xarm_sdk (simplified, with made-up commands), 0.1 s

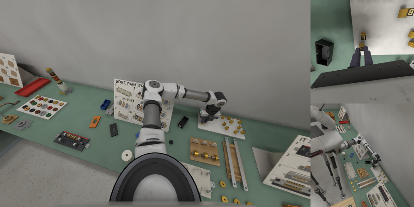R 631 -340 49, 0 -1 -100, -7 -100 1, 12. Base. Head 0 49. Camera 248 0 676, 66 0 -75, 0 -100 0
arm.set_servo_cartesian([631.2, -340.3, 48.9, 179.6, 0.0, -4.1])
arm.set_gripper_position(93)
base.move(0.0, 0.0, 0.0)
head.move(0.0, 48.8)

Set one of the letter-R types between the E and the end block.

arm.set_servo_cartesian([631.2, -339.8, 58.4, 179.6, 0.1, -3.9])
arm.set_gripper_position(0)
base.move(-0.2, -0.1, 0.0)
head.move(-0.1, 48.8)
